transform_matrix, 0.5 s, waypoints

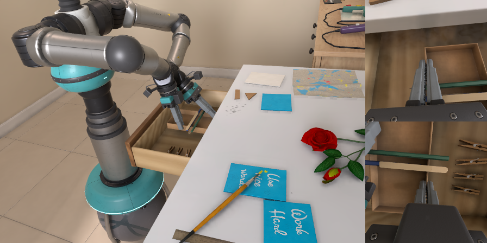R 314 42 54, 20 0 -98, 0 -100 0, 2. L 407 144 51, 69 0 -72, 1 -100 0, 2. Camera 714 -717 642, -38 74 -55, 92 39 -12
right matrix: 0.980 0.003 0.201 0.314 0.002 -1.000 0.004 0.042 0.201 -0.004 -0.980 0.054; gripper: 0.002
left matrix: 0.723 0.006 0.691 0.407 0.006 -1.000 0.002 0.144 0.691 0.002 -0.723 0.051; gripper: 0.002

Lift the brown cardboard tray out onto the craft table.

right matrix: 0.979 0.003 0.205 0.311 0.000 -1.000 0.012 0.002 0.205 -0.011 -0.979 0.155; gripper: 0.000
left matrix: 0.725 0.009 0.689 0.405 0.010 -1.000 0.003 0.101 0.689 0.005 -0.725 0.151; gripper: 0.000
